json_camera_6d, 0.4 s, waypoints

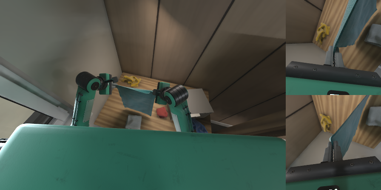R 71 -17 584, -30 -9 95, -15 99 5, 4. L -176 -60 609, 28 -2 96, -1 100 2, 3. Base. Head 3 58. Camera 1703, 0 -53 -85
{"right": {"position": [0.071, -0.017, 0.584], "rotation": [0.940, 0.132, 0.313, -0.154, 0.987, 0.048], "gripper": 0.004}, "left": {"position": [-0.176, -0.060, 0.609], "rotation": [0.961, 0.015, -0.277, -0.010, 1.000, 0.019], "gripper": 0.003}, "base": [0.000, 0.000, 0.000], "head": [0.052, 1.012]}

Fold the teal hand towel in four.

{"right": {"position": [0.073, -0.008, 0.611], "rotation": [0.938, 0.164, 0.306, -0.160, 0.986, -0.038], "gripper": 0.006}, "left": {"position": [-0.175, -0.051, 0.636], "rotation": [0.964, 0.010, -0.265, -0.029, 0.997, -0.071], "gripper": 0.002}, "base": [0.000, 0.000, 0.000], "head": [0.050, 1.011]}
